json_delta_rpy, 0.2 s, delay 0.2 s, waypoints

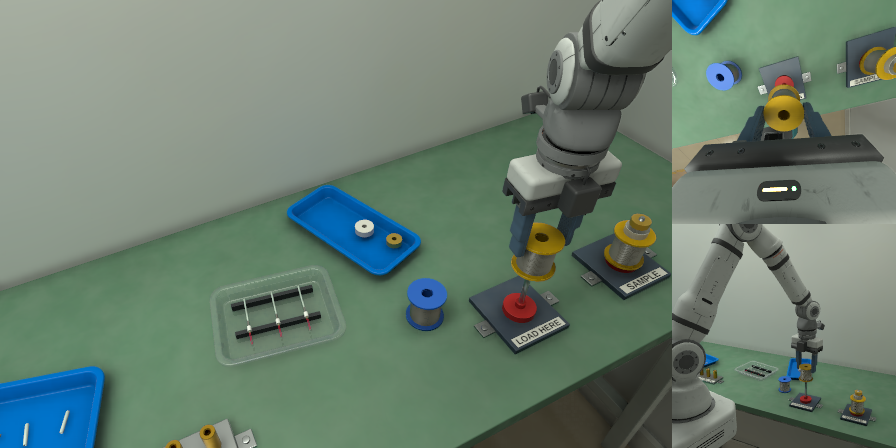R 488 -146 154, 0 0 -100, 0 -100 0, 53. Base. Camera 113 195 608, 72 -16 -68, -26 -96 -5

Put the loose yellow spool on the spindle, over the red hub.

{"arm": {"position": {"x": 0.0, "y": 0.0, "z": -65.0}, "rotation": {"roll": -0.1, "pitch": 0.1, "yaw": 0.0}, "grip": 0.42}, "base": {"forward": 0.2, "left": 0.0, "turn_left": 0.0}}
